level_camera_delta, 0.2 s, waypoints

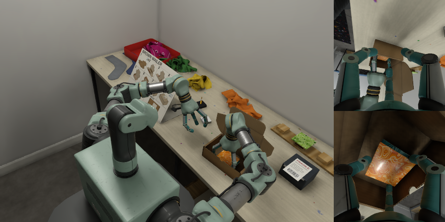R 320 947 809, 3 100 2, -74 4 -68, 96, tips 0 -53 147, 50 29 147, -50 28 147. L 182 864 944, 44 85 -30, -1 34 94, 61, tips 0 38 147, 33 -19 146, -34 -19 147. Base. Camera 984, 2 63 77, 100 -3 0

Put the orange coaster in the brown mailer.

R500500500500500500485t500503500i477496498m523496498 L490482503509517492501t500500500i500500500m500500500 B500500500
